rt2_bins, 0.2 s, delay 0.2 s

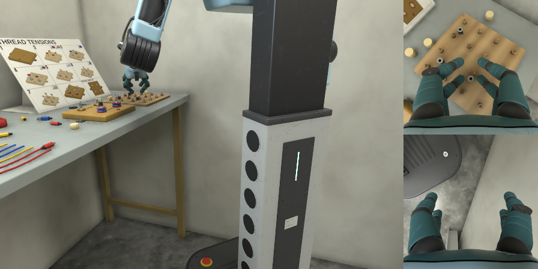R 134 -260 528, 22 -1 -98, 88 -42 20, 112, tips 19 -66 131, 19 66 131, -19 66 131, -19 -66 131. L 525 260 904, 64 -10 -77, -16 -99 0, 23, tips 19 19 131, 19 -19 131, -19 -19 131, -19 20 131. Base. Camera -653 503 1076, 86 -40 -31, -42 -91 -1

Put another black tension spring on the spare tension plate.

0 128 128 128 128 128 128 0 128 128 128 128 128 128 128 128 128 128 128 128 128 128 125 128 128 128 203 128 128 128 128 128 128 128 128 128 128 128 128 128 128 128
